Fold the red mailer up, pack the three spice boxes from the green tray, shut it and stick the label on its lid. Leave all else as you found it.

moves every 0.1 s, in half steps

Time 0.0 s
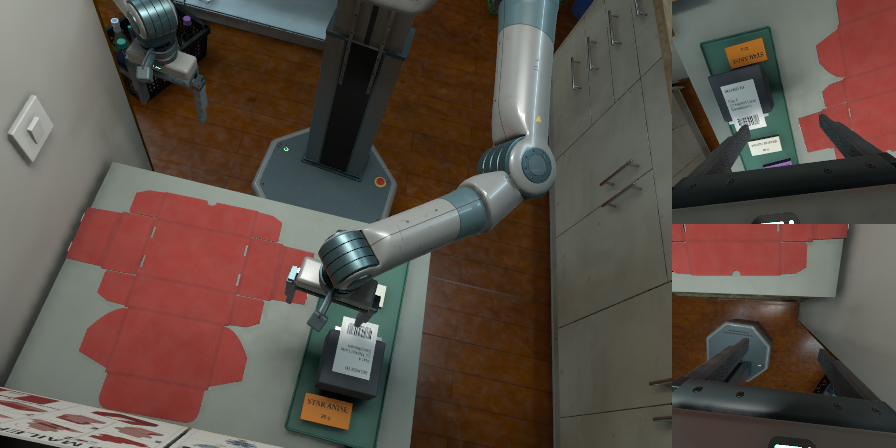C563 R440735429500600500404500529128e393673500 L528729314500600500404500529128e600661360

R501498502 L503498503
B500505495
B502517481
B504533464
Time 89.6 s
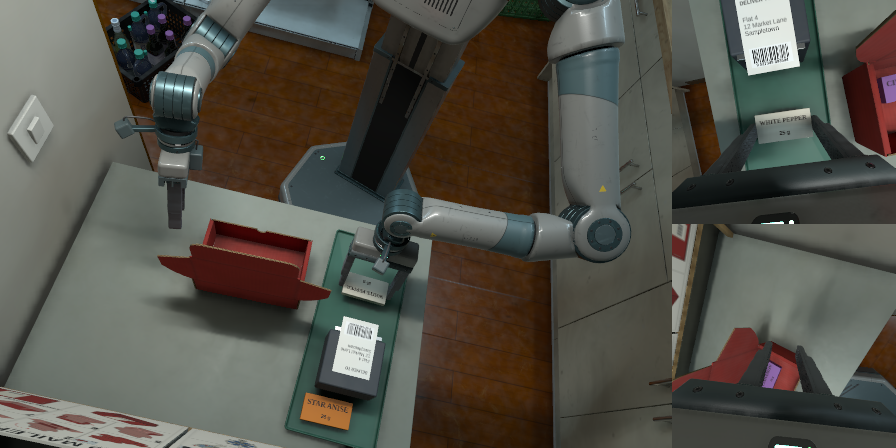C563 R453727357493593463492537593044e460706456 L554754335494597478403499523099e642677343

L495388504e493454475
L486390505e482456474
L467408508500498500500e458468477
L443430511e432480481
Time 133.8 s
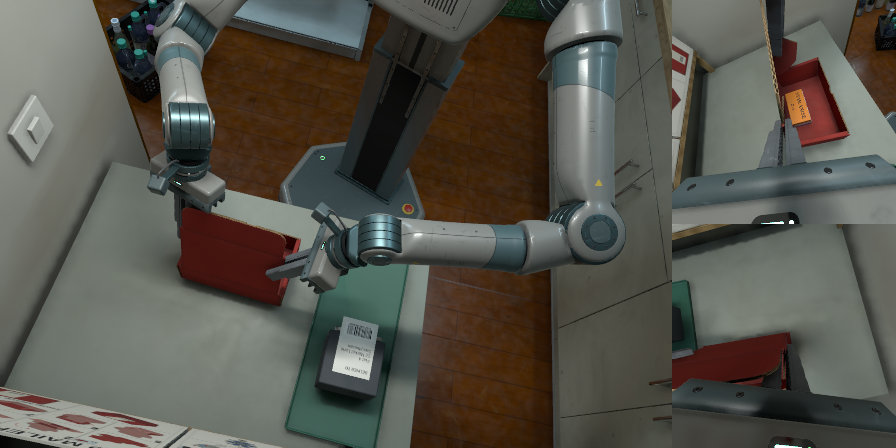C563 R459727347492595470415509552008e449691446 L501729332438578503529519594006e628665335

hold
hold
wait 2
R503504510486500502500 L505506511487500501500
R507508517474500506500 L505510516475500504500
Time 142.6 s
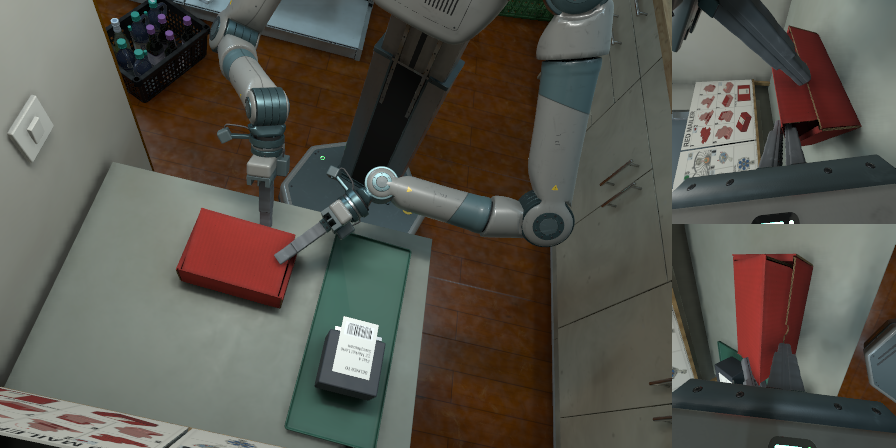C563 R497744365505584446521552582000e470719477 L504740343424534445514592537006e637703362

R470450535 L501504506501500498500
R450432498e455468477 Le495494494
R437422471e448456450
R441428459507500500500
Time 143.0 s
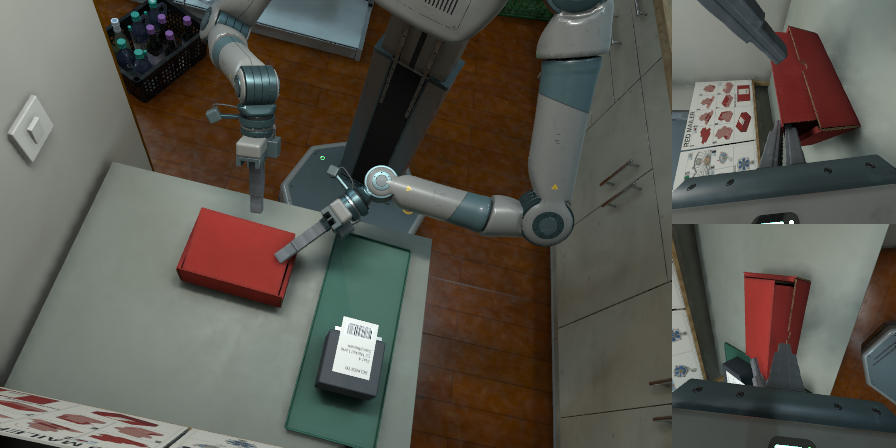C563 R490734368505584445521553582000e463716477 L504740343424534445514592537006e637703362

R450444456516500499500
R468472462527500500500
R480494466537502500500
R491510471542502501500
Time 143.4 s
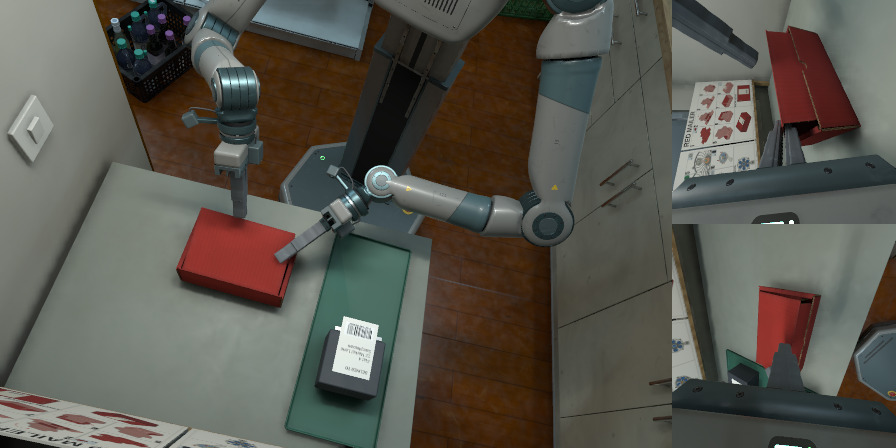C563 R483728361505590456521542588000e459708462 L504740343424534445514592537006e637703362

R494516474540502499500
R497522483527502500500
R499526492516502499500
R500522500
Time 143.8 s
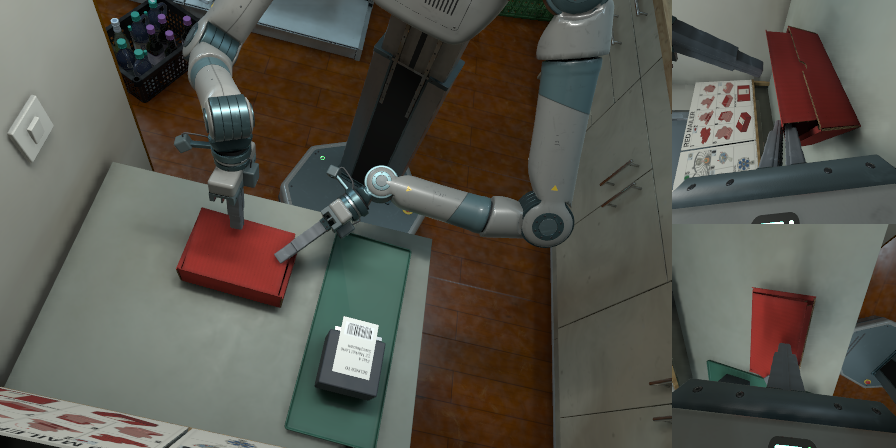C563 R482731357505596473522525594000e461703449 L504740343424534445514592537006e637703362

R499512502502500501500 L506502502501500498512
L529500501
L556492498
R500500503 L578488498
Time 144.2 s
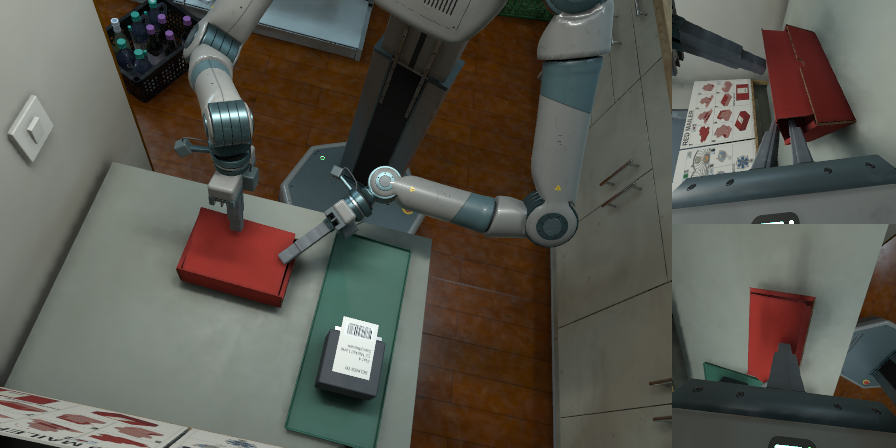C563 R482733357505597475522524595000e461704449 L508741343424535445515592537018e641702362

L586486498
L587486499
R502502504 L585488495497502500500e582464500
R503514507 L586494481493508503500e588454497
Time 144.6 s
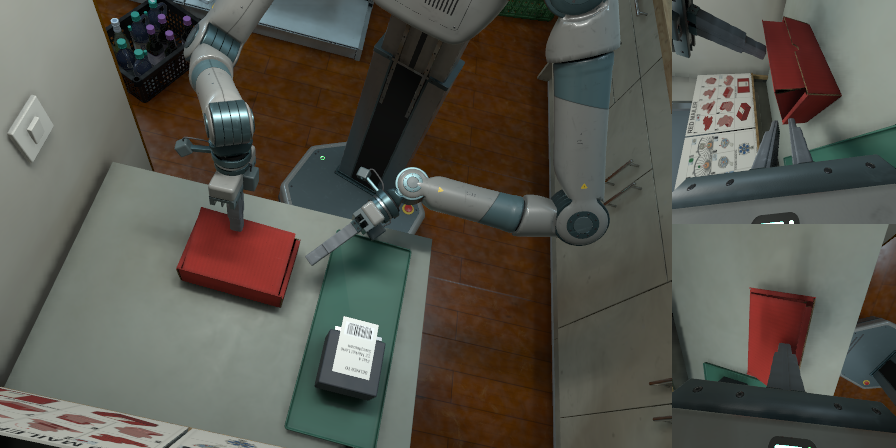C563 R482734357504597474522524594000e461704449 L522739343424535445515592537018e655698362

R503528510 L584500462488516503503
R503540512 L585506448485522504500
R502542511 L584508442482526504505
R503542510 L585510441482526504500
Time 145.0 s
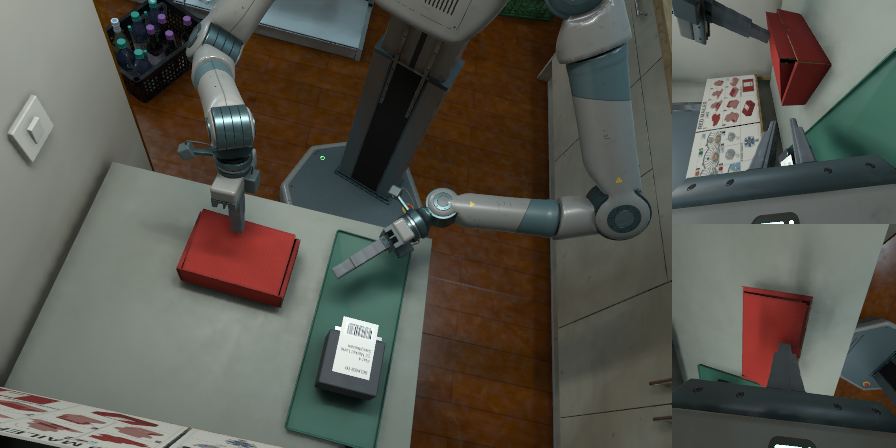C563 R483738358504597474522524595000e462706452 L534739336419530450516594530023e671689363

R501540508 L583508444482526504500
R501530506 L574510452484522501500
R499522504 L564510460486518499500
R500518503 L553508464488514499500e527482507
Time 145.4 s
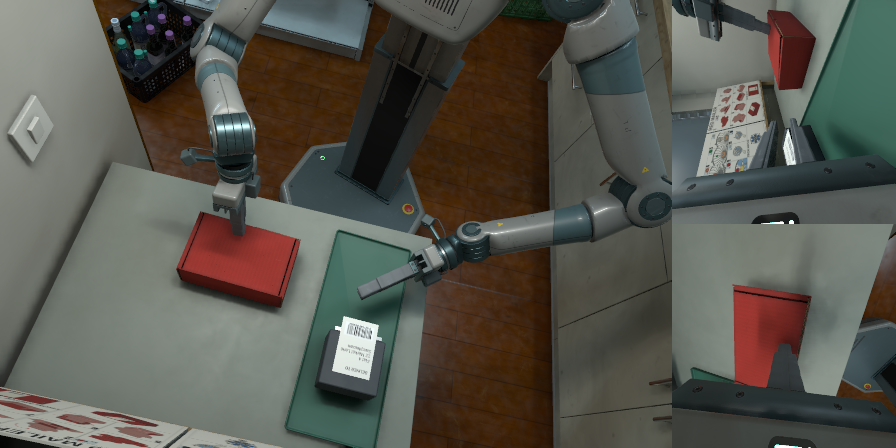C563 R483744359504597474522524594000e463708455 L548740327412524459517597518023e682685369

R500516503 L551508463487514501507e512458477
R500518503 L561506457486518502500e504434451
R500518503 L561506460488520503500
L545504476492516501500
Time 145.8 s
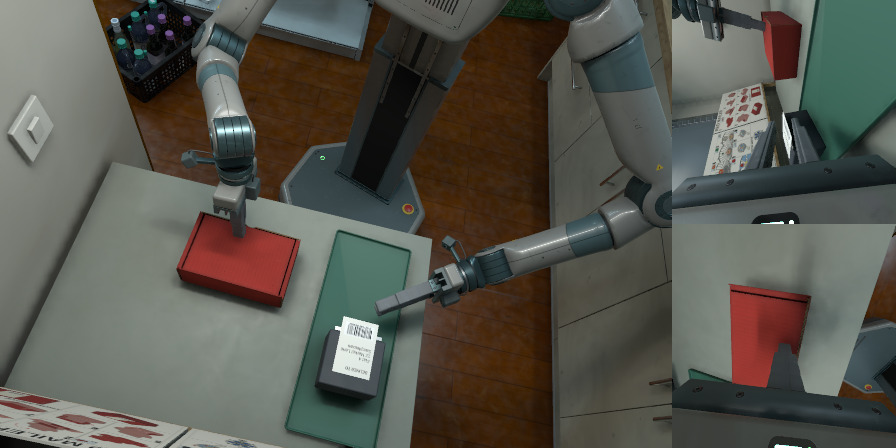C563 R483747359504596474522524594000e464708456 L559742319408519466518598508030e684677364

L521502491
hold
hold
hold
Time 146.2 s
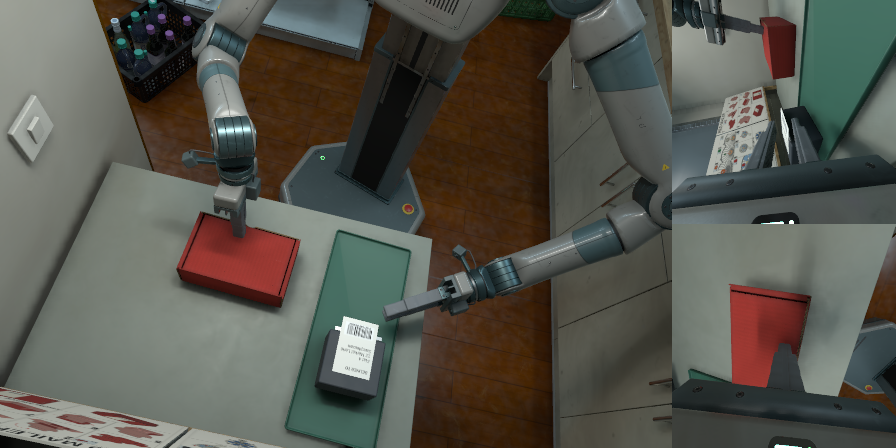C563 R483747359504596474522525594000e464709456 L562743317407519470518598506030e684674362

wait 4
L497498500
hold
hold
hold
R499486504 L481502496
R501460506e488486486 L461506489500498500500
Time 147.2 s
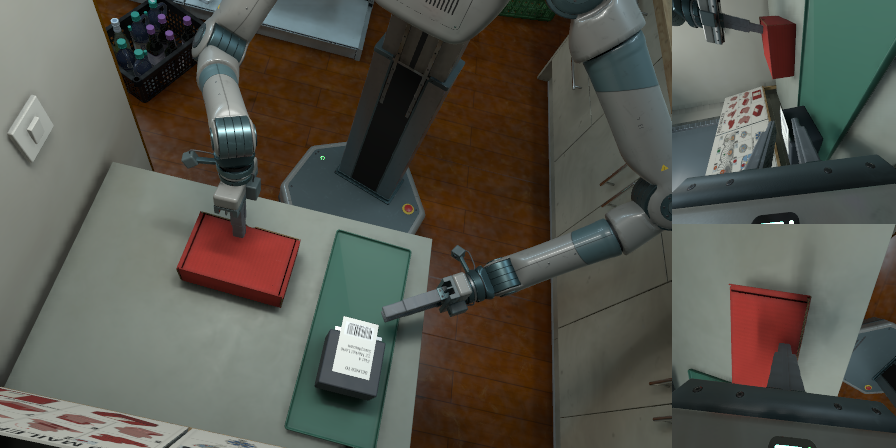C563 R483746359504597474522524595000e464709455 L560743317407519470518598506030e684674361

R498436503e481478479 L445508484
R489422502 L442508485
R460436498501498498500 L442506485
R427454492503496500512 L446508486500500500470
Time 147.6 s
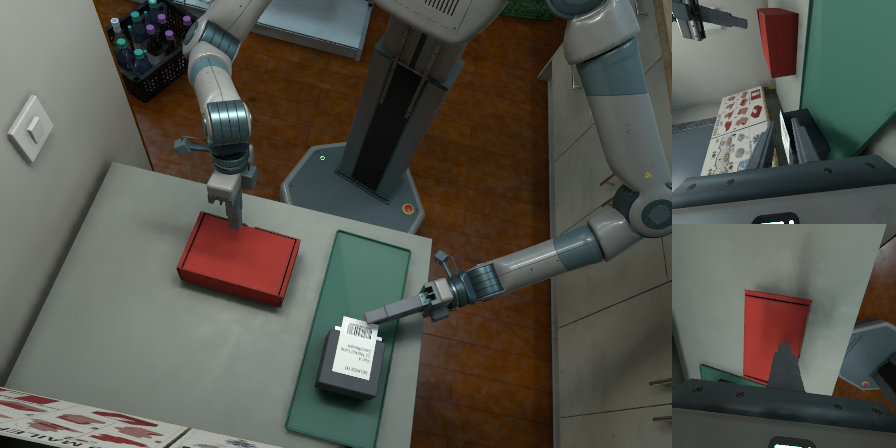C563 R480735359505597475522524595000e460705452 L551745313407519469518598506030e677680360

R400472484503494500500 L460506491
R396482484502494501500
R422488488
R456494495
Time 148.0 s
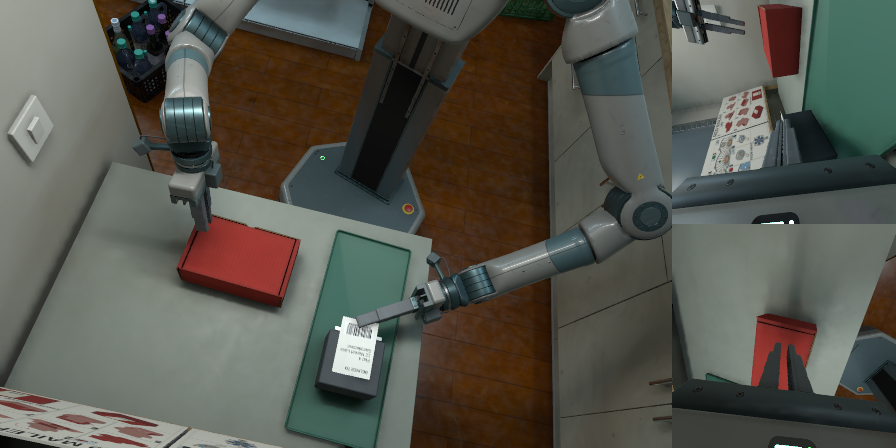C563 R465732356505597476519523596012e454698451 L547744312407517469517598505000e674681359

hold
R496498499500500500500
hold
hold
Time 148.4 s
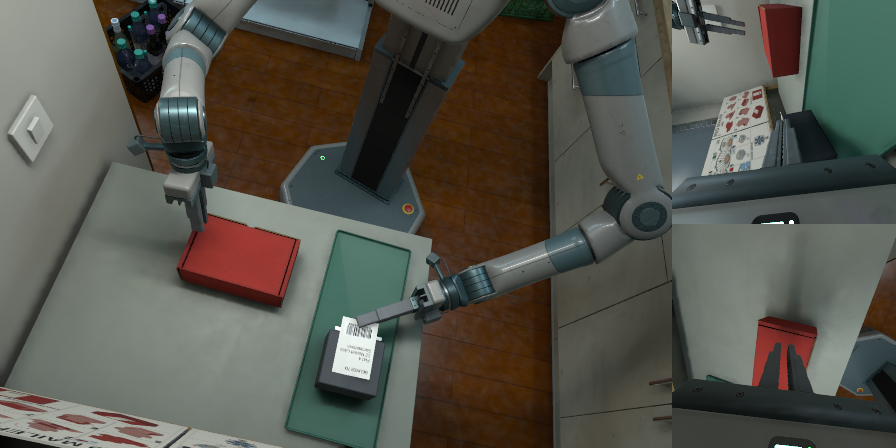C563 R464732356505597476519523596012e453698451 L547745312407517469516599505000e673682359

L494506501
hold
hold
L496490505
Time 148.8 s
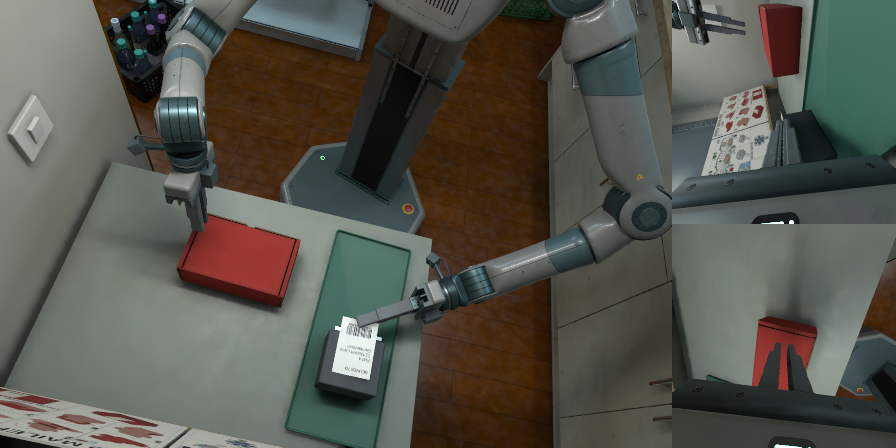C563 R464732356505597476519523596012e453698451 L547744312407517469516599505000e673682359

L496474509
L497450510
L500432510
L501422508
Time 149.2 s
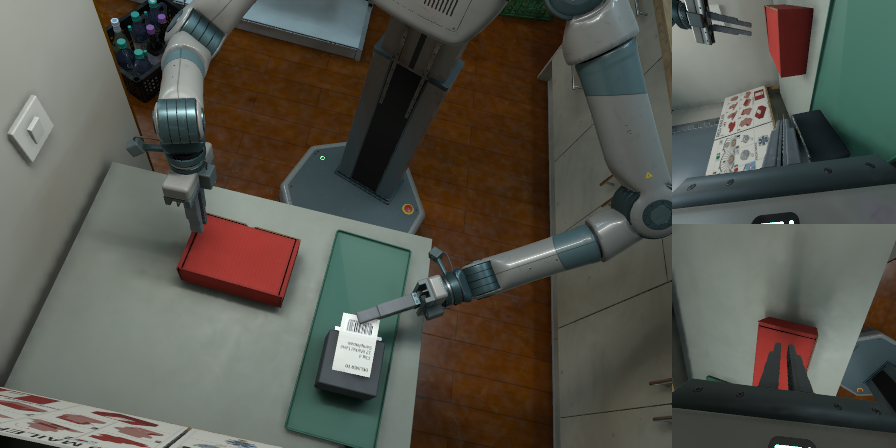C563 R463732356505597476519522596012e453698451 L547737313407519469518598506000e677679359

L495420511
L475438521
L454460536
L446476544e482574546
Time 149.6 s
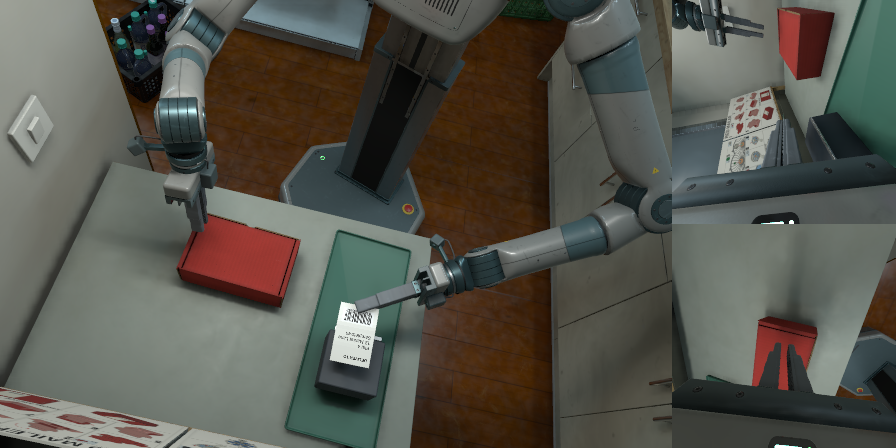C563 R464732356505597476519522596012e453698451 L542728316407519469518598506000e680680362

L451486544e477552525
L459490537e475518497
L464494533e473496476
L463498530e471492472
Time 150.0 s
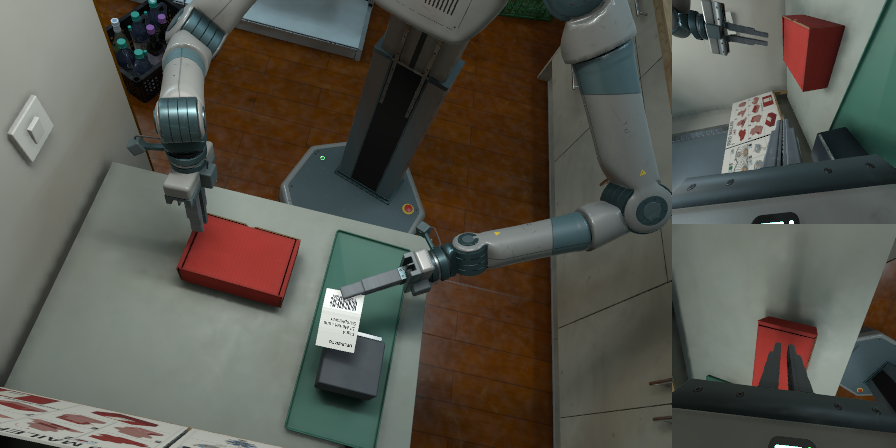C563 R464732356505597476519523596012e453698451 L536727322407519469518598506000e676685364

L465500531500502500500e471492472
L451498541
L432498557
L413498573
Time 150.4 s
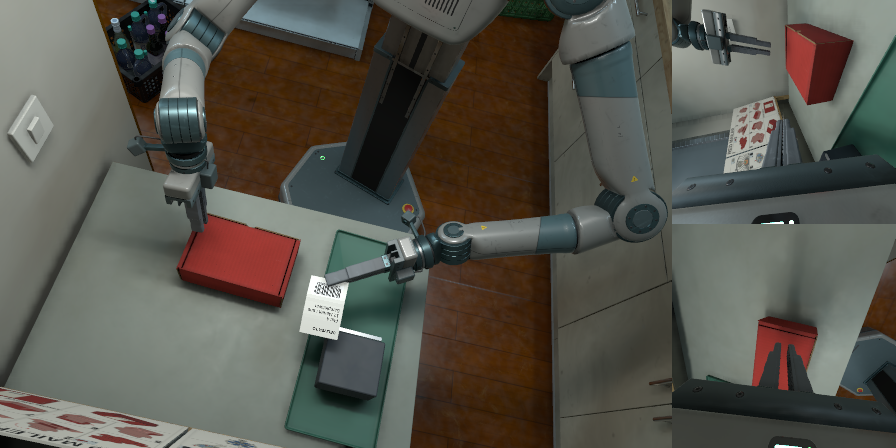C563 R464732356505597476519523596012e453698451 L527727329406518470517598506000e670684359

L402500580
L400506580
L400512580e398532480
L401520582e395538491
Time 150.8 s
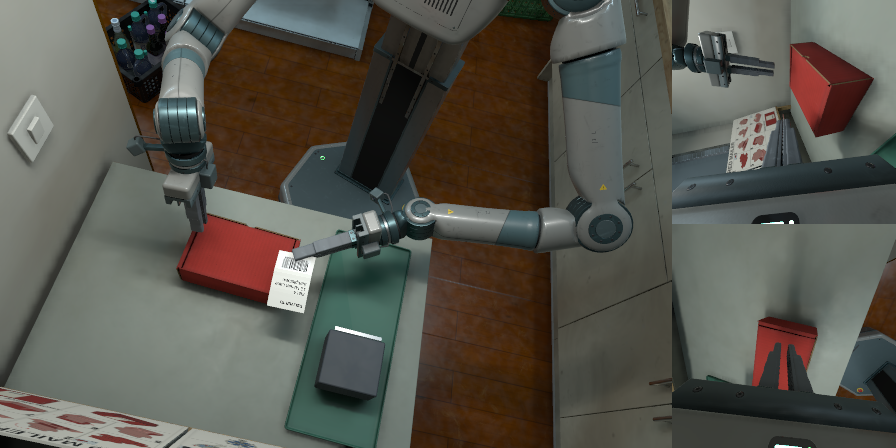C563 R463732356505597476519523596012e453698451 L510728342406519470518598506000e656688354

L402524580498502499500
L404528581
L404530578
L423524565
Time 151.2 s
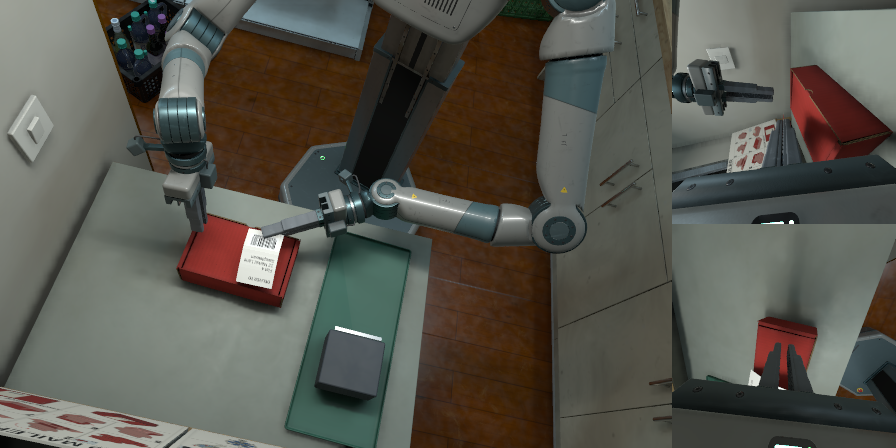C563 R463732356505597476519523596012e453698451 L493733355406519471518598505000e638696356

L453514540
hold
hold
hold
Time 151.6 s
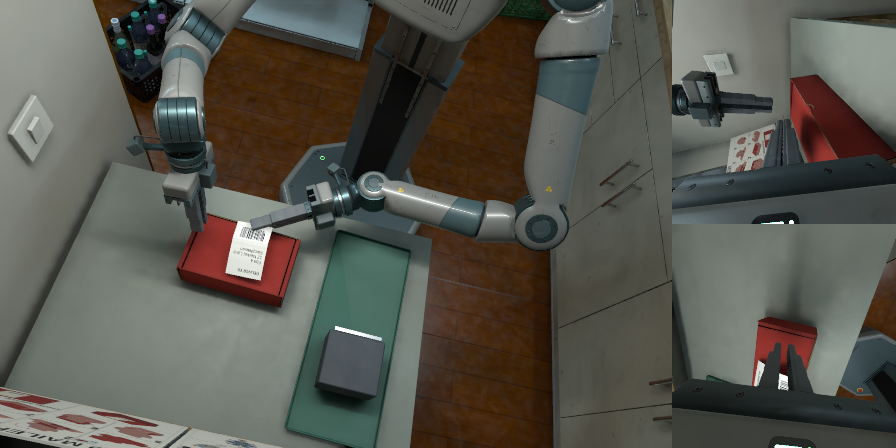C563 R463732356505597476519523596012e453698451 L489734358406519470518598505000e632700358

hold
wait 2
L502498501
L504498501
Le499494494
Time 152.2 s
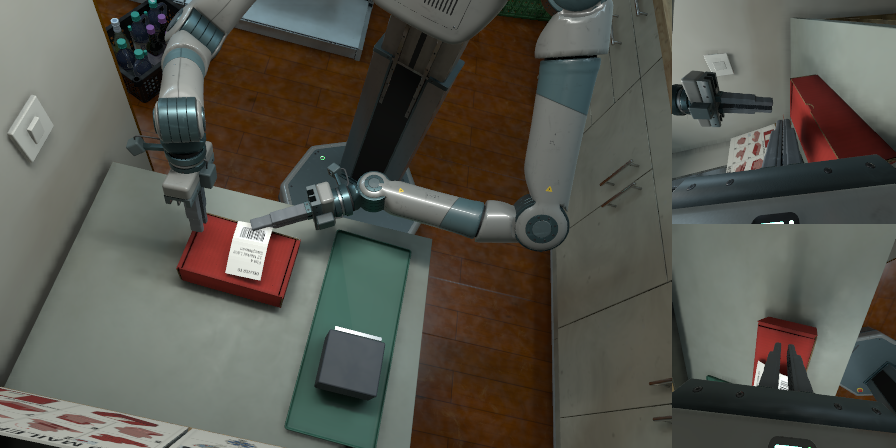C563 R463732356505597476519523596012e453698451 L489734358406519471518598505000e632700358

hold
hold
hold
R531504478507500497500 L503508500500504500500
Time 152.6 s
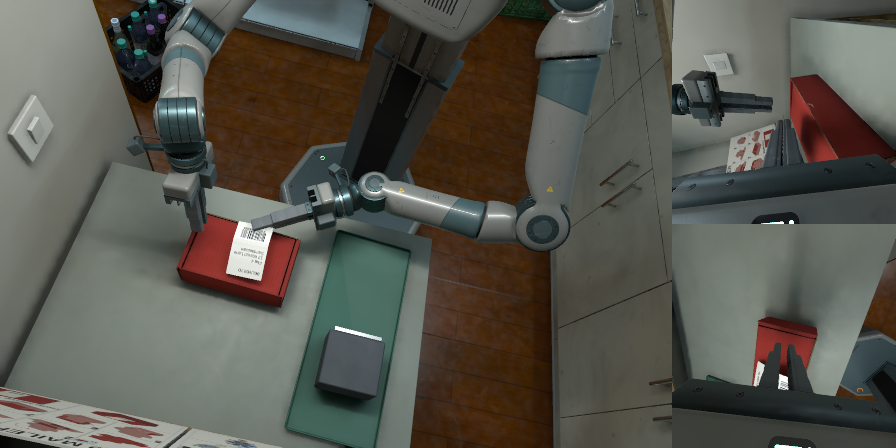C563 R463732356505597476519523596012e453698451 L490734358406519471518598505000e632699357

R560510455513502492500 L504518498500506500500
R584514432517502490500 L506526495500508500500
R590516427520502490500 L507528493502508501500
R592516428520502490500 L506520495500506500500
